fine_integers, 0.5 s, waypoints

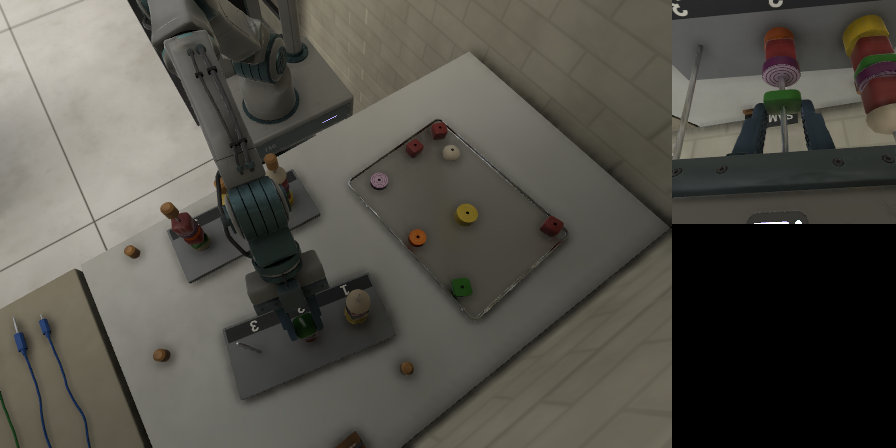R 703 -220 111, 59 -10 -80, 16 99 -1, 33. Base. Camera 804 -213 712, -35 20 -92, 51 86 -1
70325,-22028,11063,1938,24910,-716,3344,0,0,0

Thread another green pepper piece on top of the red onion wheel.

70255,-21920,8675,1944,24914,-716,5194,-2,0,0
